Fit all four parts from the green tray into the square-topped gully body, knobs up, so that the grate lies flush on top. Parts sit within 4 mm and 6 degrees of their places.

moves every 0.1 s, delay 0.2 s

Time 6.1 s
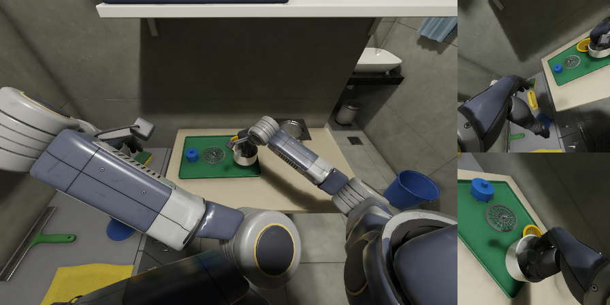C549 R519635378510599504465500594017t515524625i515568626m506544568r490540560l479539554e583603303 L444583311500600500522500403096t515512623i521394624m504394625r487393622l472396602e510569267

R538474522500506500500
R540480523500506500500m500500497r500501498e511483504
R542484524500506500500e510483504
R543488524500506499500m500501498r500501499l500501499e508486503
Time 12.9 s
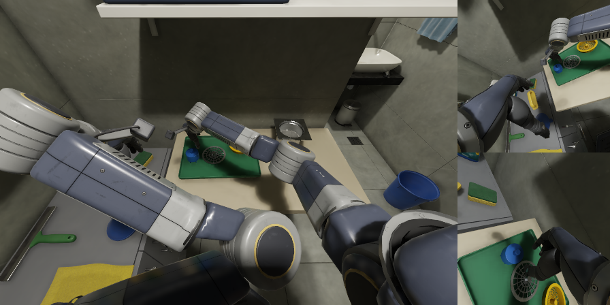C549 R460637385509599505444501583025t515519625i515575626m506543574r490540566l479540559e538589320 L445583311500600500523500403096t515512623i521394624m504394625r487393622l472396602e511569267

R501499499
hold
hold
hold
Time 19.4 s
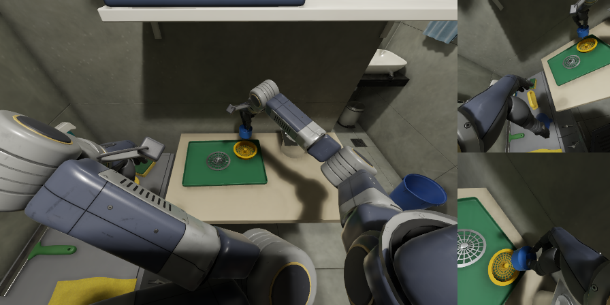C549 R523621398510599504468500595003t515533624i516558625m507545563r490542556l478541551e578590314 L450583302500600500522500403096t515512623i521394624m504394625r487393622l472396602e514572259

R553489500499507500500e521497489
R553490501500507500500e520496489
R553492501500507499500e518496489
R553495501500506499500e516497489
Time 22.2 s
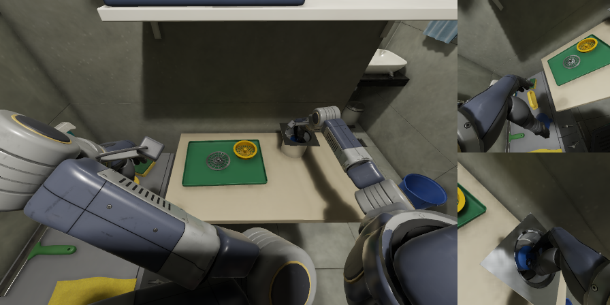C549 R578645401510600502488499599003t516534624i516559626m507545563r490542556l478541551e592600298 L450582302500600500523500403096t515512623i521394624m504394625r487393622l472396602e513572259

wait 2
R499499499t501512496i502488496
R499498499t500504499i500496499
Rt500499500i500501500
R499496499t500498500i500502500
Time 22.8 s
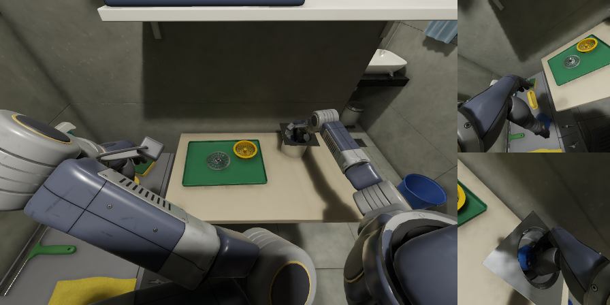C549 R578646401510600502488499599004t515533624i516559626m507545563r490542556l478541551e592601298 L450582302500600500523500403096t515512623i521394624m504394625r487393622l472396602e513572259

R499486499t500497500i499503500
R499475499t500496500i499504500
R498468498t500494500i499508500m500499505r500500503l500499502
R494466498i500506500m500499504r500499504l501498505
R481471497500499500500m500499508r500498507l500499504e502488508
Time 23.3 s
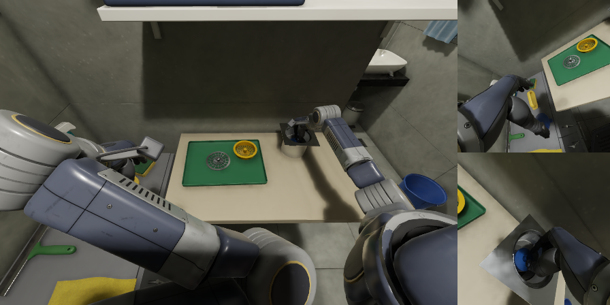C549 R578639401510600502488499599010t515529625i515563626m507545563r490542556l478541551e593598298 L450582302500600500523500403096t515512623i521394624m504394625r487393622l472396602e513572259

R467478496499497500500t500499500m500500505r500500504
R456485495499496499500r500501503l500500502
R450490494500495499500m499500502r500500502
R448496494500494500500m499500502r500500502
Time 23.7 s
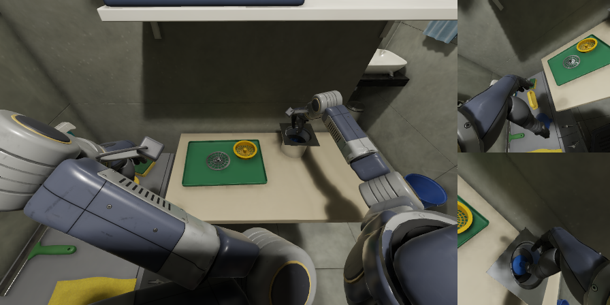C549 R568628400510600502485500599016t515525624i515568626m507544571r490541563l478540556e592595302 L450582302500600500523500403096t515512623i521394624m504394625r487393622l472396602e513572259

R448500494500494500500m500500502l500500502e485500511
R448505494500494500500m500500502r500499501e484500511
R450509494500494500500m500500502r500499501e482502511
R451516494500494500500r500499501l501500501e480505509
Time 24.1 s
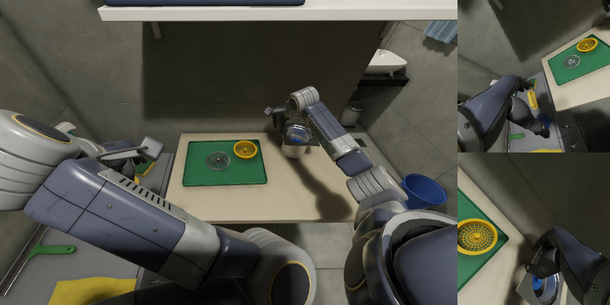C549 R546628398510599503477500597016t515525624i515569626m506543573r490541565l478540558e586596306 L450583302500600500523500403096t515512623i521394624m504394625r487393622l472396602e514573259

R454522494500494500500
R462529495500495500500
R471534496500496500500
R483532497
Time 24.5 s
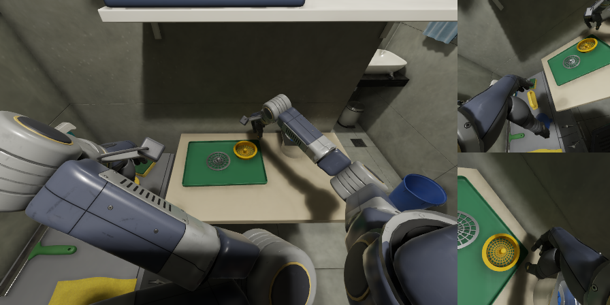C549 R525636396510599503468500595016t515525624i515569626m506543574r490540566l479540559e577599309 L450583302500600500523500403096t515512623i521394624m504394625r487393622l472396602e514573259

R493525498500499500500
R498513498
hold
hold
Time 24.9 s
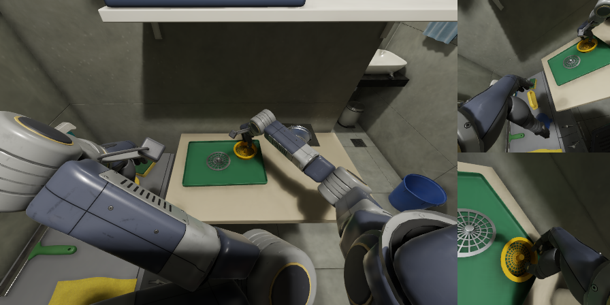C549 R519649395510599503465501594016t515525624i515569626m506543574r490540566l479540559e573603308 L450583302500600500523500403096t515512623i521394624m504394625r487393622l472396602e514573258

hold
R498508499
R497517499
R498520498e497504498
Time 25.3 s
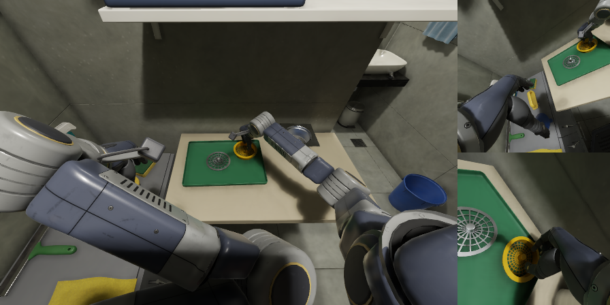C549 R519649395510599503465500594016t515525624i515569626m506543574r490540566l479540559e573603308 L450583302500600500522500403096t515512623i521394624m504394625r487393622l472396602e514573259

R499517498e499503499
R500510498
hold
hold
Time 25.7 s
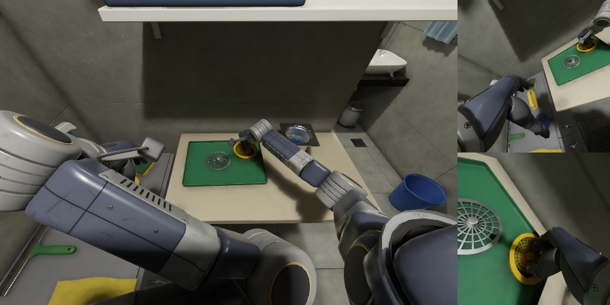C549 R519657395510599503465500594016t515525624i515569626m506543574r490540566l479540559e572605307 L450582302500600500523500403096t515512623i521394624m504394625r487393622l472396602e514572259

hold
Rt500505500i500493500
hold
Rt500505500i500493500
Rt500505500i501492500
Rt500504500i501493500
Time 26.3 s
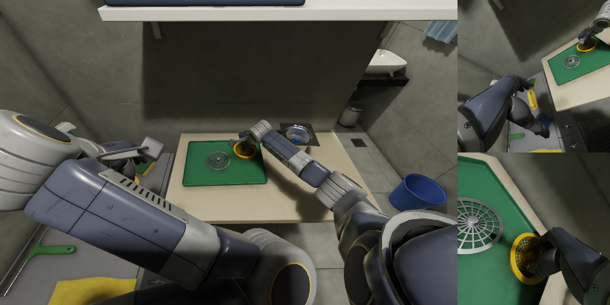C549 R519657395510599503465500594009t515529625i515563626m506543574r490540566l479540559e572605307 L450582302500600500523500403096t515512623i521394624m504394625r487393622l472396602e514572259

Rt500505500i501494500
Rt500506498i501493497
R499500499t501512496i502487495m500500497r500500497l500500498
Rt502517494i503483493
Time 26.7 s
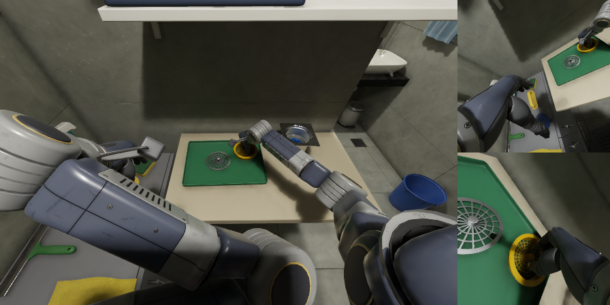C549 R519657395510599503465500594005t515531625i516559627m506543574r490540566l479540559e572605307 L450582302500600500523500403096t515512623i521394624m504394625r487393622l472396602e514572259

Rm500500497r500500497l501500497
R500492499t502517495i503483494m500500497r500500497
R500480499m500500497l501501498
R504466499m500500497r500500497l500500498
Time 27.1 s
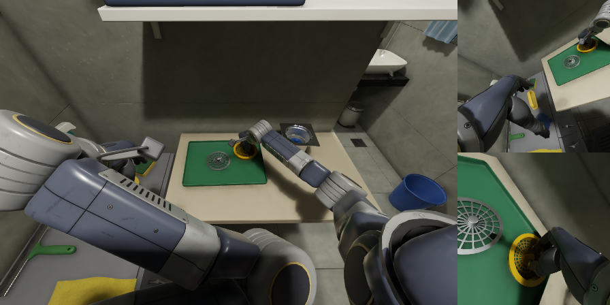C549 R519657395510599503465500594003t515532624i517557626m506544571r490540563l479540557e572605307 L450582302500600500523500403096t515512623i521394624m504394625r487393622l472396602e514572259

R509455500500502500500
R517451501500504500500i501482493m500500497r500501497l500500498
R527454501500505500500e517482504
R536461502500505500500t503516495m500500497r500501498l500501498e520483500
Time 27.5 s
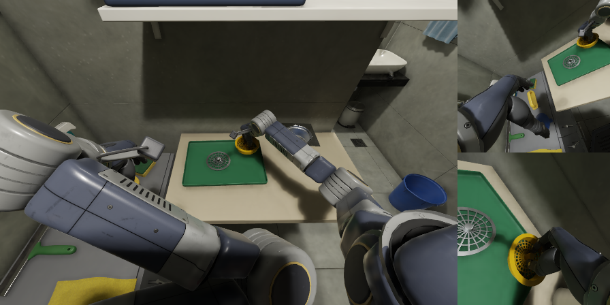C549 R522642395510599503467500594003t515533624i518558626m506544568r490540560l479540554e576600309 L450582302500600500523500403096t515512623i521394624m504394625r487393622l472396602e514572259

R543468503500506500500e519487497
R547475503500506500500m500501498r500501498l500501498e519490494
R550483503500506500500e518492493
R552489504500506500500e517495491
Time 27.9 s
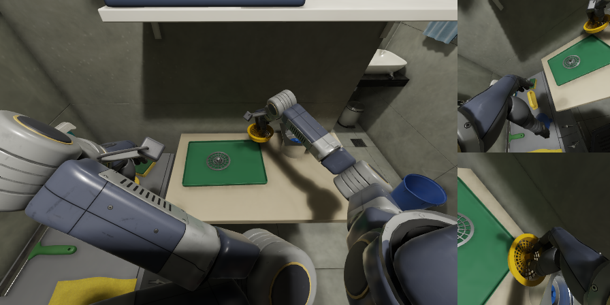C549 R538627397510599503475500597003t515532624i517557626m506544564r490541557l478541552e585595307 L450583302500600500522500403096t515512623i521394624m504394625r487393622l472396602e514573259

R553495504500506499500i502483493m500501499r499502499e515496491
R552501503500506499500e514498490
R550506503500505500500e512499490
R541511502500503500500
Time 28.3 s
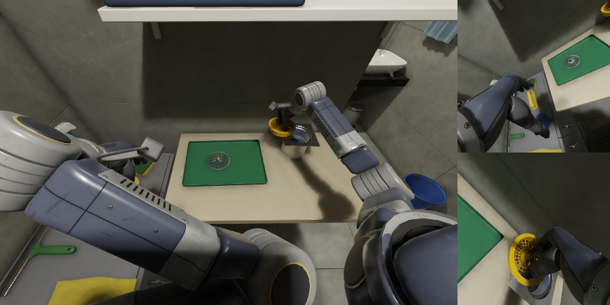C549 R559623399510599502483500599003t515532624i517557626m506545563r490542556l478541551e591593304 L450583302500600500523500403096t515512623i521394624m504394625r487393622l472396602e514573259

R528515501
R514513500
R504506499
hold
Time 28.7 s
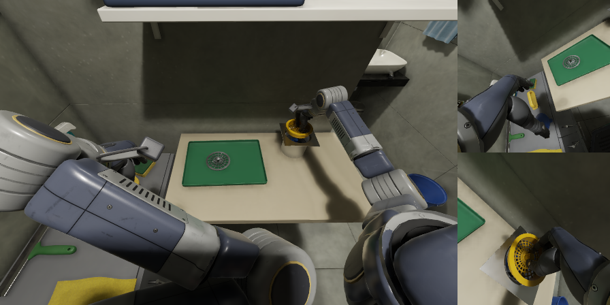C549 R577629401510599501488500599004t515532624i517557626m506545563r490543556l478541551e594594300 L450583302500600500522500403096t515512623i521394624m504394625r487393622l472396602e513572259

Rt504516495
R499498499
R499500500501501500500
R500503501502500499500
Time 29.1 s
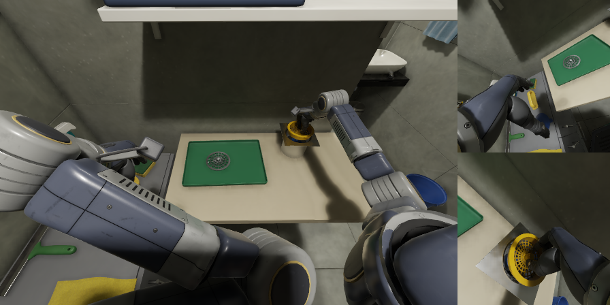C549 R578630401510599501488500599004t516532624i517557626m506545563r490543556l478541551e595594300 L450583302500600500523500403096t515512623i521394624m504394625r487393622l472396602e514572259

R499508500502500499500
R500512499502500500500
R499514499
R499514499
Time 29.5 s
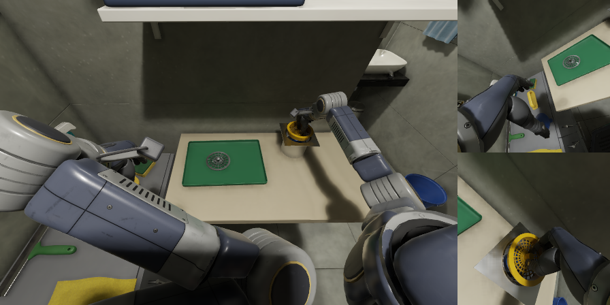C549 R578632401511599503488498599004t517532625i517557626m506545563r490543556l478541551e594596299 L450583302500600500523500403096t515512623i521394624m504394625r487393622l472396602e513572259

R499512499
R499510498
R499505498
R499501499
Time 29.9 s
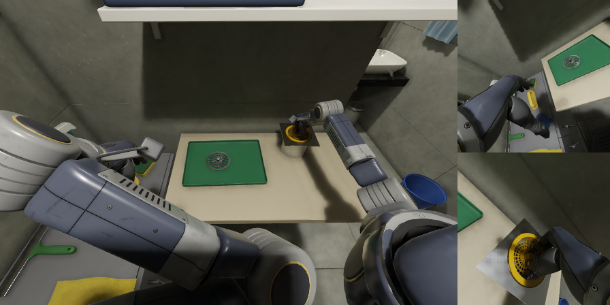C549 R578638401511599504488497599004t517532625i517557626m506545563r490543556l478541551e593599298 L450583302500600500523500403096t515512623i521394624m504394625r487393622l472396602e513572259

hold
hold
Rt502513496i501487495
R500498499t501504499i500496499
Rt500499500i500501500
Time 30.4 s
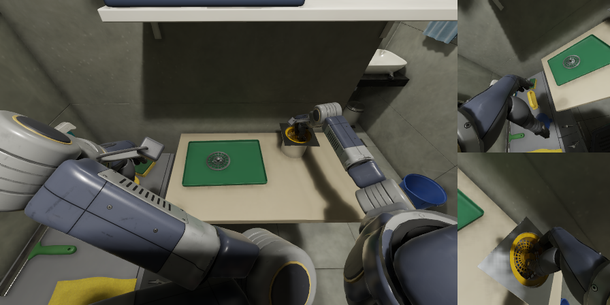C549 R578640402511599504488497599004t517532625i517557626m506545563r490543556l478541551e592599298 L450583302500600500523500403096t515512623i521394624m504394625r487393622l472396602e513573259

R499496498t500498500i500502500
R498487498t500497500i500503500
R495477498t500496500i500504500
R483477495500499500500t499493500i499509499m500498504r500498504l500500503e503492504
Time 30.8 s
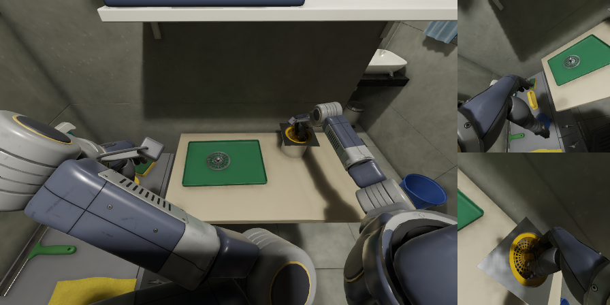C549 R578638401511599504488497599008t517530625i517560626m506545563r490543556l478541551e593599298 L450583302500600500523500403096t515512623i521394624m504394625r487393622l472396602e513572259

R469483492500498500500t499496500m500499504r500499503l500499503e499496504
R456489490500496499500t499499500m500500506r500498507l501498506e494501505
R447493488500495500500t499501500i499501500m500500506r500499504l500499503e490503507
R444497487499494500500i499500500m500500506r500500504l500500503e488503508
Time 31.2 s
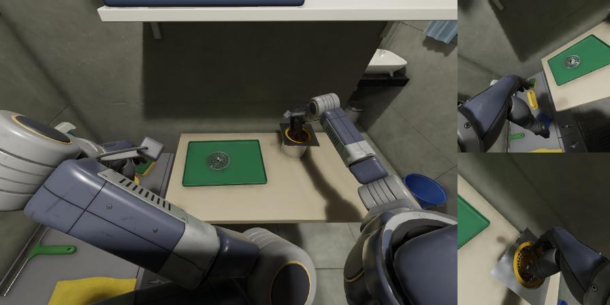C549 R569630399511599504486497599016t516524625i516568625m506544566r490542559l478541554e593597299 L450583302500600500522500403096t515512623i521394624m504394625r487393622l472396602e513572259

R444499487499493500500m500499504r500500502l500500502e486502510
R444501487499492500500m500500502r500500502
R444503487499492500500m500500502r500500502
R445504487500492500500r500500502l501500501
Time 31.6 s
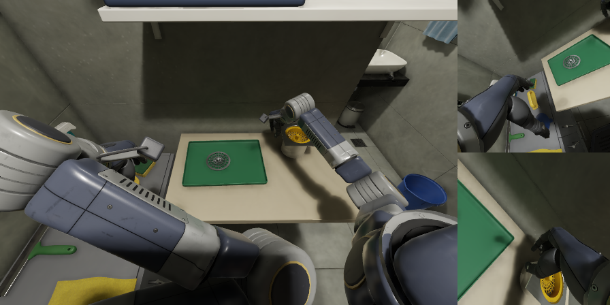C549 R542630393511599504475498597016t515525625i515569625m506543573r490541564l478540558e587599303 L450583302500600500523500403096t515512623i521394624m504394625r487393622l472396602e514573259

R445506487500492500500r500499501e481501511
R445508487499492500500r500499501e479500512
R446510488499493500500e476501512
R446513488500493501500e474503510
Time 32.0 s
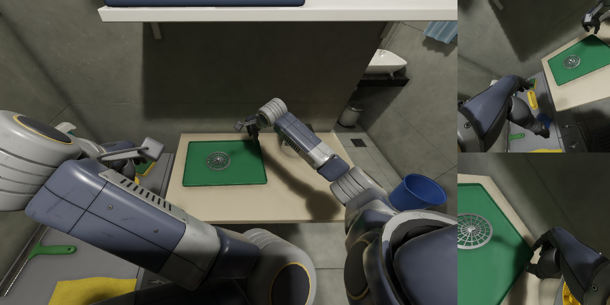C549 R521632389510599505465499594016t515525625i515569625m506544574r490541566l479540559e580600307 L450583302500600500523500403096t515512623i521394624m504394625r487393622l472396602e514573259

R447516488500493501500l500499501e474503509
R452521488500494500500e473504507
R457525489500496500500e474505504
R470526492500497500500
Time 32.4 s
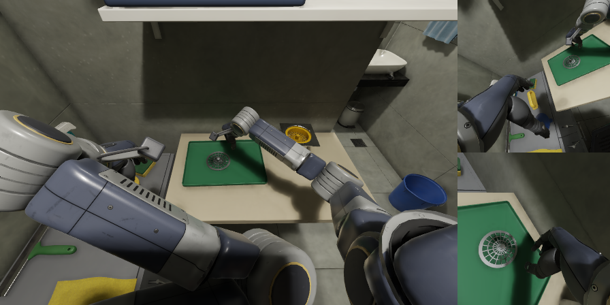C549 R496640383510599505454500589016t515525625i515569625m506544574r490540566l478539560e567601312 L450582302500600500523500403096t515512623i521394624m504394625r487393622l472396602e514573259

R484524495
R494513498
hold
R500499499
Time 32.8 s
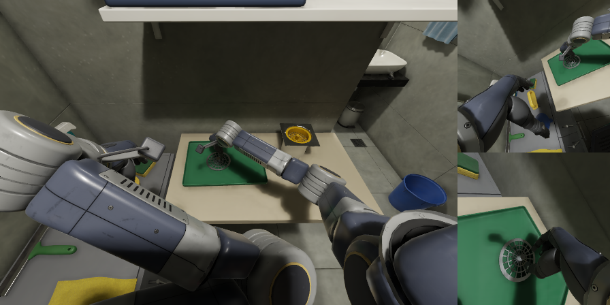C549 R487650381510599505452500588016t515525625i515569625m506544574r490540566l478539560e561603312 L450583302500600500522500403096t515512623i521394624m504394625r487393622l472396602e514573259

hold
R500501499
R499508498
R498515497
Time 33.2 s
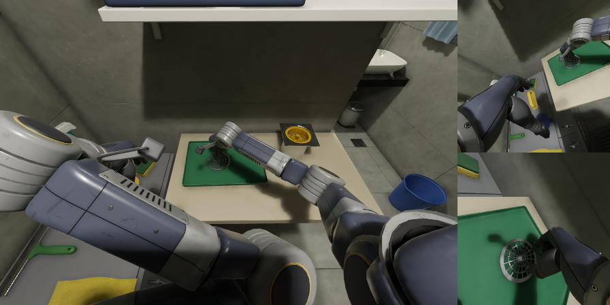C549 R487650381509599505452500588016t515525625i515569625m506544574r490540566l478539560e560604312 L450583302500600500523500403096t515512623i521394624m504394625r487393622l472396602e514573259

R498517498
R499516499
R500509499
hold
